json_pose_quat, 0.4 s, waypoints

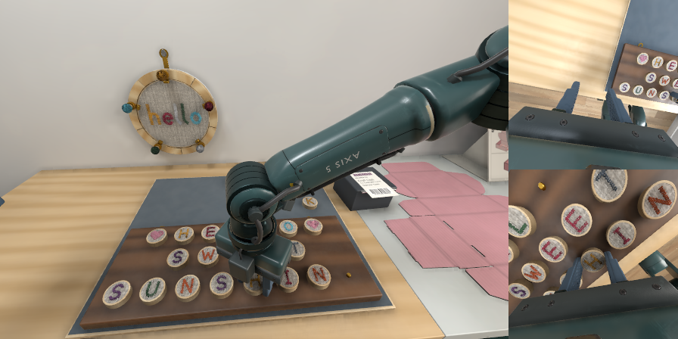R 327 -22 43, 2 -2 -100, -53 -85 1, 41. L 353 360 230, 13 0 -99, 0 -100 0, 50. Base. Camera 119 -6 411, 85 -6 -53, -7 -100 0
{"right": {"position": [0.327, -0.022, 0.043], "rotation": [0.008, 0.961, -0.278, 0.015], "gripper": 0.041}, "left": {"position": [0.353, 0.360, 0.230], "rotation": [0.001, 0.998, 0.001, 0.068], "gripper": 0.050}, "base": [0.000, 0.000, 0.000]}

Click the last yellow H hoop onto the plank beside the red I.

{"right": {"position": [0.327, -0.022, 0.047], "rotation": [0.012, 0.961, -0.277, 0.018], "gripper": 0.051}, "left": {"position": [0.353, 0.360, 0.229]}, "base": [-0.001, 0.000, 0.000]}
